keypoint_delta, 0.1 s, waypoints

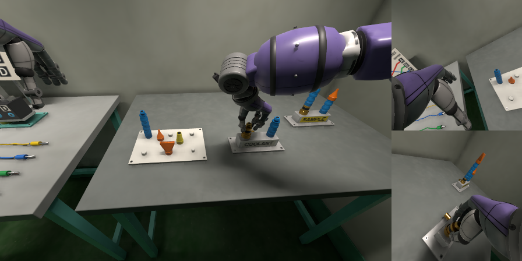R 181 310 391, 0 100 0, 93 0 36, 27, tips 14 25 124, 24 66 125, 5 68 125, -10 43 56. L -316 135 301, 0 100 0, 30 0 -95, 96, tips 15 12 123, 21 -106 124, 4 -106 125, -13 -107 122. Camera 397, 0 64 77, 100 0 0

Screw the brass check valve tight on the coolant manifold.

R500500500523499479477499519t500501499i500500500m500500500r500499500 L500500500500500500500500500
